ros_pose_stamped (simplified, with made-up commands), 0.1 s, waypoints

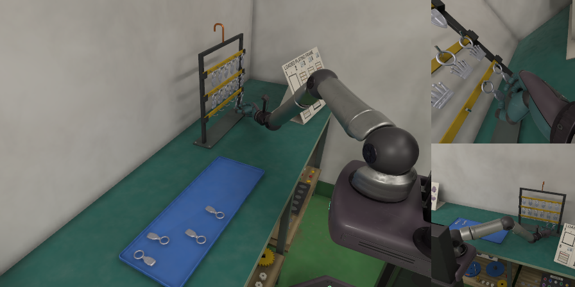R 687 -507 853, 98 11 -13, 11 -99 -3, 13, tips 17 27 107, 18 67 107, 6 43 73, -10 40 64, -22 40 58. Base. Camera 148 719 1496, 40 -74 -54, -89 -46 -1
pose: {position: {x: 0.6867, y: -0.5073, z: 0.8529}, orientation: {x: -0.751, y: -0.030, z: -0.657, w: 0.049}}
gripper: {position: 0.0126}
thumb: {thumb_x: 0.0171, thumb_y: 0.0274, thumb_z: 0.1066}
index: {index_x: 0.0175, index_y: 0.0668, index_z: 0.1074}
middle: {middle_x: 0.0064, middle_y: 0.0433, middle_z: 0.0735}
ring: {ring_x: -0.0097, ring_y: 0.0404, ring_z: 0.0638}
little: {little_x: -0.0215, little_y: 0.0395, little_z: 0.0585}
base: {forward: 0.0000, left: 0.0000, turn_left: 0.000}

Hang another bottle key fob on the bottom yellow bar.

pose: {position: {x: 0.6858, y: -0.5074, z: 0.8526}, orientation: {x: -0.751, y: -0.030, z: -0.658, w: 0.049}}
gripper: {position: 0.0128}
thumb: {thumb_x: 0.0172, thumb_y: 0.0280, thumb_z: 0.1065}
index: {index_x: 0.0178, index_y: 0.0652, index_z: 0.1073}
middle: {middle_x: 0.0057, middle_y: 0.0437, middle_z: 0.0741}
ring: {ring_x: -0.0097, ring_y: 0.0405, ring_z: 0.0645}
little: {little_x: -0.0214, little_y: 0.0395, little_z: 0.0593}
base: {forward: -0.0002, left: 0.0002, turn_left: 0.000}
